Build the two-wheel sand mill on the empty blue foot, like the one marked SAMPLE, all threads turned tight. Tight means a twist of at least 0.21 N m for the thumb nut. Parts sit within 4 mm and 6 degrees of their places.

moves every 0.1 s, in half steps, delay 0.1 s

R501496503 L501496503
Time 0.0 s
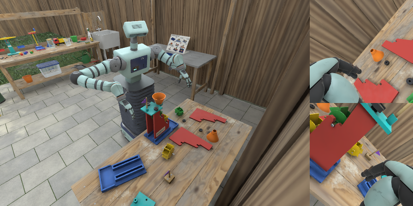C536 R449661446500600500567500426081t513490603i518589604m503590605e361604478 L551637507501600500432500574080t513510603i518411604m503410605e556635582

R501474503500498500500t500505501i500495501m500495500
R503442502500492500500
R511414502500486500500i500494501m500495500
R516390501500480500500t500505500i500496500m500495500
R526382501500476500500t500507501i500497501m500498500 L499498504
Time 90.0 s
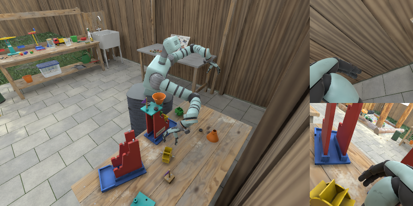C536 R517682399487593465406500535059t513504605i518576606m504575605e565653477 L629644570500600501403500525080t513510603i518411604m503410605e593608649

R489546485
R490546483
R492536487
R494522491
hold
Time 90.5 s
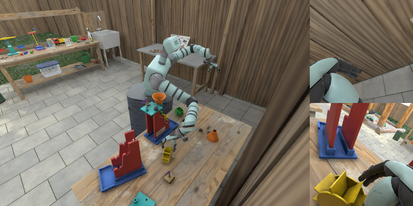C536 R514694395487593465406499534059t513504605i518576606m504575605e561660474 L629644570500600501403500525080t513510603i518411604m503410605e593608649

hold
Rt500502500i500498500m500497500
R499498502t500504500i500496500m500495500
hold
Rt500504500i500496500m500495500
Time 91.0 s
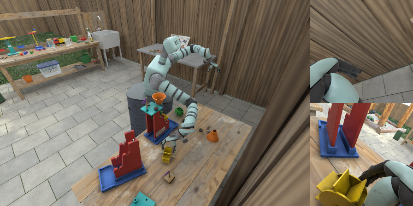C536 R514694395487593465406500534053t513506605i518572606m504571605e561660474 L629644570500600501403500525080t513510603i518411604m503410605e593608649

Rt500504500i500496500m500495500
Rt500504500i500496500m500495500
Rt500504500i500495500m500495500
Rt500504500i500495500m500495500
Rt500504500i500495500m500498500
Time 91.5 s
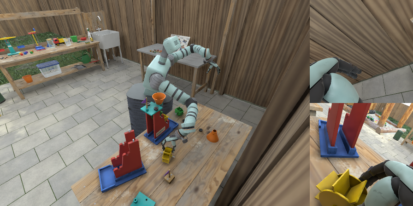C536 R514694395487593465406500534042t513511605i518566606m504565605e561660474 L629644570500600501403500525080t513510603i518411604m503410605e593608649

Rt500499500i500494500m499500500
Rt500503499i500498499m500498499
Rt500510499i500495499m500496499
Rt501518497i499492498m500494498
Rt501518497i499490498
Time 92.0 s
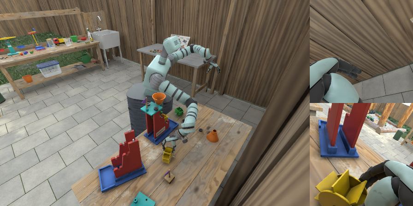C536 R514694395487593465406500534040t513512604i518564605m504564605e561660474 L629644570500600501403500525080t513510603i518411604m503410605e593608649

Ri499489498m500493499
R499494502i500489498
R499490502
R499484502
R499474502
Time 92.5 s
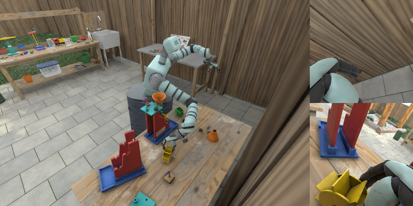C536 R514693395487593465406500534039t513512604i518564605m503564605e562659474 L629644570500600501403500525080t513510603i518411604m503410605e593608649

R497456501
R496438502
R498432503
R499436502
R499460502
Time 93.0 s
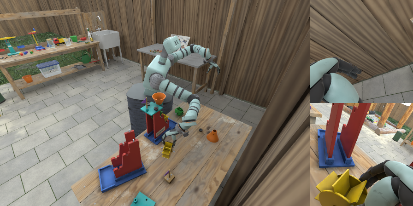C536 R514678395487593465406500534039t513512604i518564605m503564605e565649472 L629644570500600501403500525080t513510603i518411604m503410605e593608649

hold
hold
hold
R497462501
R495424504504502498500
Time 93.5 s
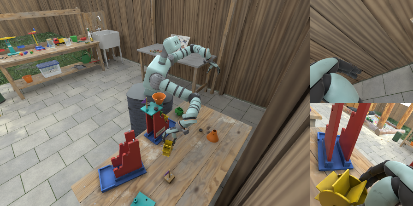C536 R514674395487593465406500534039t513512604i518564605m503564605e565646472 L630644569500600501403500525080t513510603i518411604m503410605e593608649

R493398507508504496500
R490382508508504496500
R486378510511504495500
R485376511511504495500
R486376510509504494500e480402486
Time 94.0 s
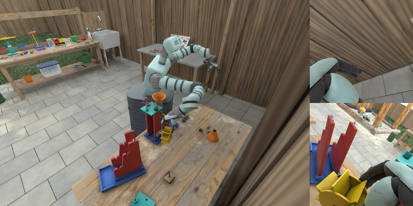C536 R512643397490596474407501538039t513512604i518564605m503564605e565618467 L629644570500600501403500525080t513510603i518411604m503410605e593608649

R488378511509506494500
R488378511511506495500
R486376510511504495500
R483378510509504494500
R481378514509504494500
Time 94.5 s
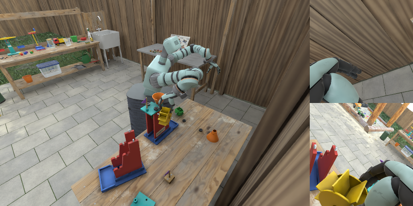C536 R509609400495598483409502542039t513512604i518564605m503564605e553590465 L629644570500600501403500525080t513510603i518411604m503410605e593608649

R475382522511504495500
R466388532511504495500
R451402546509504494500
R436418561509504494500
R424442571511504495500
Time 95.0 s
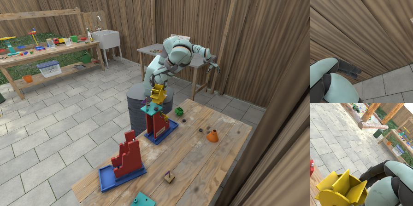C536 R497581410500600493412503547039t513512604i518564605m503564605e535569468 L629644570500600501403500525080t513510603i518411604m503410605e593608649

R417468579511504495500
R414494582511504495500
R414518582511504495500
R421544576509506497500
R429568568509504497500
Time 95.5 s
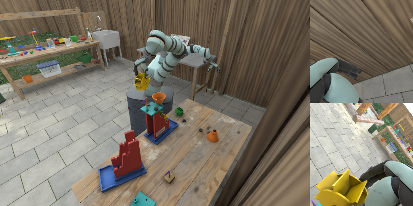C536 R474583432505600502414503551039t513512604i518564605m503564605e532562478 L629644570500600501403500525080t513510603i518411604m503410605e593608649

R444588553511504495500
R454602541511504495500
R465610529509504497500
R475616522509506497500
R480618518509506497500
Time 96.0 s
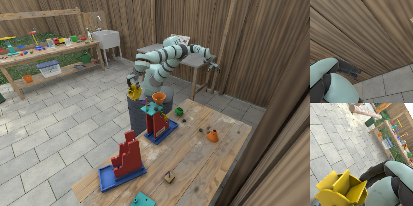C536 R463611443510599512416502555039t513512604i518564605m503564605e534565474 L629644570500600501403500525080t513510603i518411604m503410605e593608649

R481612516509504497500
R484592516507502497500
R489568512501502498500
R494534508
R497506505
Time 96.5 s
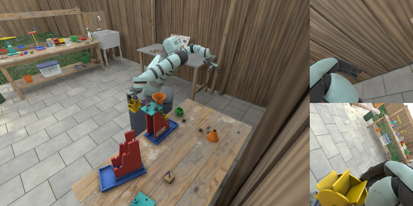C536 R460634446513598516418501557039t513512604i518564605m503564605e533569465 L629644570500600501403500525080t513510603i518411604m503410605e593608649

hold
hold
hold
Rt500517497m500492497 B497494494
B492485483
R493502495501500498500 B486475471
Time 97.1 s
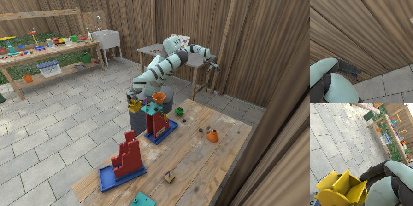C536 R458633446512598515419501558039t513512604i518564605m503563605e528569462 L629644567499600500404499526080t513510603i518411604m503410605e593608644

R488504489 B481465461
B476457452
B472451444
R497498501 B469447439
B468445437
